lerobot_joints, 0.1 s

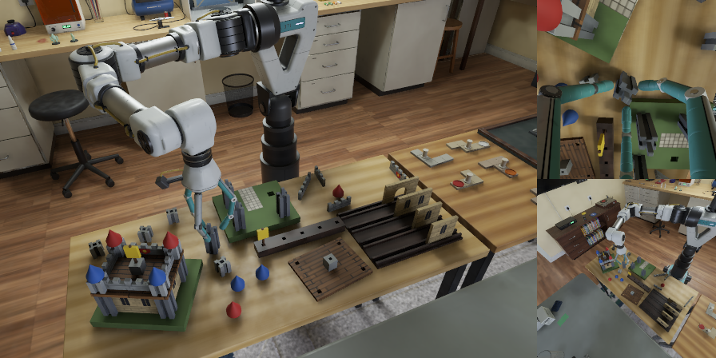R joints 107 84 -105 96 -90 87 51, 450 -479 79, 0 0 -100, -79 62 0, 42, tips 0 -28 199, 23 13 199, -23 14 199. Torso joints 276. Base. Camera 1082 -665 720, -69 38 -61, 51 86 -4
{"j1.pos": 106.9, "j2.pos": 83.7, "j3.pos": -104.8, "j4.pos": 96.2, "j5.pos": -89.6, "j6.pos": 87.0, "j7.pos": 50.6, "grip.pos": 24, "thumb_x.pos": 0.0, "thumb_y.pos": -28.4, "thumb_z.pos": 199.0, "index_x.pos": 22.9, "index_y.pos": 13.2, "index_z.pos": 199.5, "middle_x.pos": -23.5, "middle_y.pos": 13.6, "middle_z.pos": 199.3, "t1.pos": 275.9, "forward.pos": 0.0, "left.pos": 0.0, "turn_left.pos": 0.0}

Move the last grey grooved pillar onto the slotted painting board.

{"j1.pos": 106.4, "j2.pos": 83.8, "j3.pos": -105.0, "j4.pos": 96.4, "j5.pos": -89.7, "j6.pos": 86.2, "j7.pos": 50.7, "grip.pos": 25, "thumb_x.pos": 0.0, "thumb_y.pos": -29.0, "thumb_z.pos": 199.1, "index_x.pos": 24.7, "index_y.pos": 14.3, "index_z.pos": 199.7, "middle_x.pos": -24.2, "middle_y.pos": 14.0, "middle_z.pos": 199.4, "t1.pos": 275.9, "forward.pos": 0.0, "left.pos": 0.0, "turn_left.pos": 0.0}
